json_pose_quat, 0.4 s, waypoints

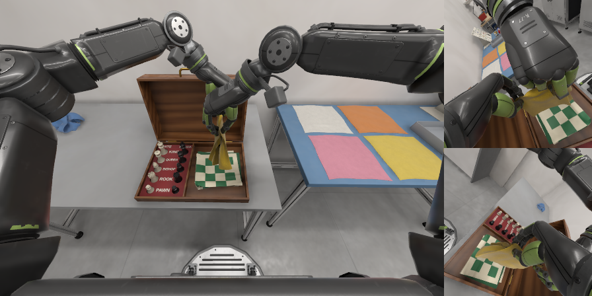R 409 2 255, 10 1 -99, 1 100 1, 0, tips 15 41 123, 24 57 125, 6 56 124, -10 43 56, -22 42 51. L 499 3 253, -9 1 -100, 1 100 1, 0, tips 17 -44 122, 24 -57 124, 6 -57 124, -10 -43 56, -22 -42 51. Base. Head 0 49. Camera 101 -2 532, 66 0 -75, 0 -100 0
{"right": {"position": [0.409, 0.002, 0.255], "rotation": [0.052, 0.007, 0.999, 0.004], "gripper": 0.000, "thumb": [0.015, 0.041, 0.123], "index": [0.024, 0.057, 0.125], "middle": [0.006, 0.056, 0.124], "ring": [-0.010, 0.043, 0.056], "little": [-0.022, 0.042, 0.051]}, "left": {"position": [0.499, 0.003, 0.253], "rotation": [0.046, -0.004, -0.999, -0.003], "gripper": 0.000, "thumb": [0.017, -0.044, 0.122], "index": [0.024, -0.057, 0.124], "middle": [0.006, -0.057, 0.124], "ring": [-0.010, -0.043, 0.056], "little": [-0.022, -0.042, 0.051]}, "base": [0.000, 0.000, 0.000], "head": [-0.001, 0.850]}

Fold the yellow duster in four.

{"right": {"position": [0.409, 0.003, 0.255], "rotation": [0.052, 0.007, 0.999, 0.003], "thumb": [0.018, 0.061, 0.114], "index": [0.022, 0.046, 0.121], "middle": [0.006, 0.047, 0.119], "ring": [-0.010, 0.043, 0.055], "little": [-0.021, 0.042, 0.051]}, "left": {"position": [0.499, 0.004, 0.253], "rotation": [0.046, -0.001, -0.999, -0.003], "thumb": [0.018, -0.061, 0.114], "index": [0.022, -0.047, 0.120], "middle": [0.006, -0.049, 0.120], "ring": [-0.010, -0.041, 0.057]}, "base": [0.000, -0.026, 0.000], "head": [0.003, 0.850]}
